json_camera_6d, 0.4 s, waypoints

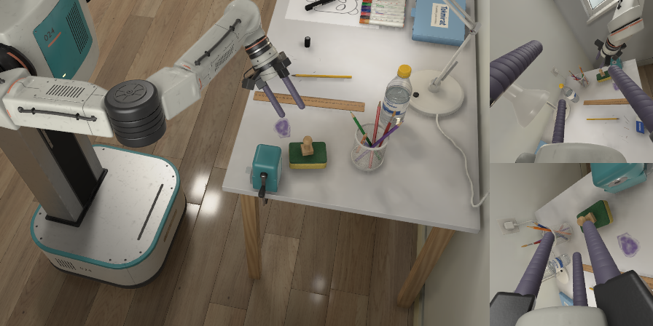R 122 -143 1336, 52 81 27, -85 50 15, 54. L 124 -569 1347, 19 84 -51, -90 36 26, 116. Camera 1973, -5 -57 -82
{"right": {"position": [0.122, -0.143, 1.336], "rotation": [0.016, 0.313, -0.950, -0.852, 0.501, 0.151], "gripper": 0.054}, "left": {"position": [0.124, -0.569, 1.347], "rotation": [-0.400, -0.409, -0.820, -0.896, 0.361, 0.257], "gripper": 0.116}}

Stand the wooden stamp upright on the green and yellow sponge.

{"done": true}
